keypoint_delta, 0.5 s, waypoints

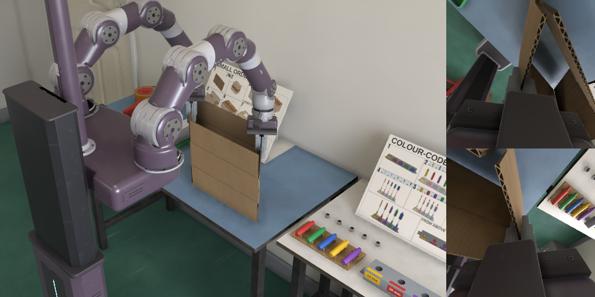R 125 1009 1545, -2 98 -18, 100 1 -5, 7. L -108 1010 1771, -1 98 -18, 100 0 -5, 7. Base. Camera 2014, 0 54 84, 100 0 0

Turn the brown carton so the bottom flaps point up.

R503501499492500514478499495 L503502501474500496488500514 B500500500
